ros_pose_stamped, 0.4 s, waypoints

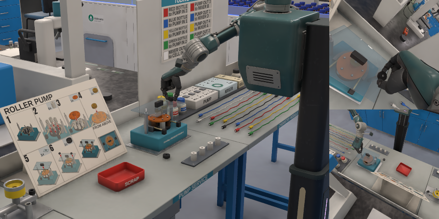R 543 -173 162, -1 -1 -100, 100 8 -1, 10, tips 16 30 124, 15 65 125, 6 45 63, -10 42 56, -22 41 51. Base. Camera -528 1342 768, 56 -76 -33, -81 -59 0
pose: {position: {x: 0.5433, y: -0.1727, z: 0.1616}, orientation: {x: -0.678, y: -0.735, z: 0.010, w: 0.000}}
gripper: {position: 0.0097}
thumb: {thumb_x: 0.0160, thumb_y: 0.0304, thumb_z: 0.1239}
index: {index_x: 0.0150, index_y: 0.0652, index_z: 0.1246}
middle: {middle_x: 0.0064, middle_y: 0.0450, middle_z: 0.0627}
ring: {ring_x: -0.0101, ring_y: 0.0425, ring_z: 0.0560}
little: {little_x: -0.0218, little_y: 0.0414, little_z: 0.0507}
base: {forward: 0.0000, left: 0.0000, turn_left: 0.000}

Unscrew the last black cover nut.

pose: {position: {x: 0.5430, y: -0.1718, z: 0.1616}, orientation: {x: -0.460, y: -0.888, z: 0.007, w: 0.005}}
gripper: {position: 0.0000}
thumb: {thumb_x: 0.0163, thumb_y: 0.0439, thumb_z: 0.1198}
index: {index_x: 0.0173, index_y: 0.0517, index_z: 0.1206}
middle: {middle_x: 0.0064, middle_y: 0.0443, middle_z: 0.0632}
ring: {ring_x: -0.0106, ring_y: 0.0421, ring_z: 0.0565}
little: {little_x: -0.0214, little_y: 0.0415, little_z: 0.0505}
base: {forward: 0.0001, left: 0.0002, turn_left: 0.001}
